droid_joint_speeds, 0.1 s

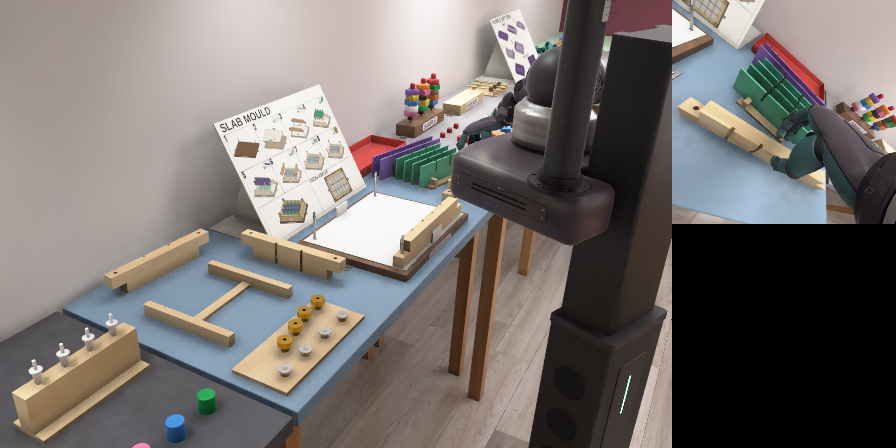R joints 81 95 70 67 -55 39 -53, 543 -371 919, 4 1 -100, 95 32 4, 32, tips 15 23 125, 24 70 125, 7 70 125, -10 40 66, -21 39 59. Torso joints 862. Base. Camera -552 928 1524, 72 -54 -44, -60 -80 1

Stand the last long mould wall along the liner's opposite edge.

[-0.03, 0.11, -0.04, -0.07, 0.00, -0.06, -0.08, 0.67, 0.000, 0.000, 0.000, 0.000, 0.000, 0.000, 0.000, 0.000, 0.000, 0.000, 0.000, 0.000, 0.000, 0.000, 0.000, 0.000, 0.000, 0.000, 0.00]
